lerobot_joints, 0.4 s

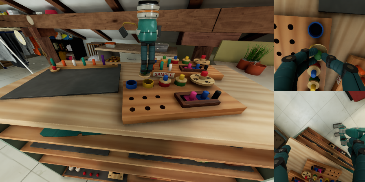R joints 94 89 -50 117 115 -106 -112, 360 -295 335, 0 0 -100, -98 21 0, 126, tips 0 -75 146, 12 74 147, -12 74 147. L joints 64 73 -52 113 -96 89 105, 424 283 101, 0 0 -100, 62 79 0, 6, tips 0 12 145, 12 -11 146, -12 -12 146. Torso joints 472. Base. Head 46 36. Camera 169 63 238, 56 58 -59, 72 -70 0
{"right_j1.pos": 93.8, "right_j2.pos": 88.9, "right_j3.pos": -50.3, "right_j4.pos": 117.0, "right_j5.pos": 115.3, "right_j6.pos": -106.4, "right_j7.pos": -112.0, "right_grip.pos": 100, "right_thumb_x.pos": 0.0, "right_thumb_y.pos": -74.9, "right_thumb_z.pos": 145.6, "right_index_x.pos": 11.5, "right_index_y.pos": 73.6, "right_index_z.pos": 146.7, "right_middle_x.pos": -11.5, "right_middle_y.pos": 73.6, "right_middle_z.pos": 146.7, "left_j1.pos": 63.5, "left_j2.pos": 72.6, "left_j3.pos": -52.3, "left_j4.pos": 112.8, "left_j5.pos": -96.5, "left_j6.pos": 89.4, "left_j7.pos": 105.1, "left_grip.pos": 5, "left_thumb_x.pos": 0.0, "left_thumb_y.pos": 11.7, "left_thumb_z.pos": 145.0, "left_index_x.pos": 11.5, "left_index_y.pos": -11.4, "left_index_z.pos": 146.1, "left_middle_x.pos": -11.5, "left_middle_y.pos": -12.0, "left_middle_z.pos": 146.3, "t1.pos": 471.6, "forward.pos": 0.0, "left.pos": 0.0, "turn_left.pos": 0.0, "pan.pos": 45.8, "tilt.pos": 35.9}

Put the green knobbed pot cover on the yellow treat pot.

{"right_j1.pos": 93.7, "right_j2.pos": 88.9, "right_j3.pos": -50.3, "right_j4.pos": 117.0, "right_j5.pos": 115.4, "right_j6.pos": -106.3, "right_j7.pos": -112.1, "right_grip.pos": 100, "right_thumb_x.pos": 0.0, "right_thumb_y.pos": -74.9, "right_thumb_z.pos": 145.6, "right_index_x.pos": 11.5, "right_index_y.pos": 73.6, "right_index_z.pos": 146.8, "right_middle_x.pos": -11.5, "right_middle_y.pos": 73.6, "right_middle_z.pos": 146.8, "left_j1.pos": 63.6, "left_j2.pos": 69.4, "left_j3.pos": -53.5, "left_j4.pos": 111.8, "left_j5.pos": -98.7, "left_j6.pos": 89.0, "left_j7.pos": 106.6, "left_grip.pos": 0, "left_thumb_x.pos": 0.0, "left_thumb_y.pos": 1.7, "left_thumb_z.pos": 141.0, "left_index_x.pos": 11.5, "left_index_y.pos": -3.9, "left_index_z.pos": 143.2, "left_middle_x.pos": -11.5, "left_middle_y.pos": -4.1, "left_middle_z.pos": 143.4, "t1.pos": 471.6, "forward.pos": -0.1, "left.pos": 0.0, "turn_left.pos": 0.0, "pan.pos": 45.7, "tilt.pos": 35.9}
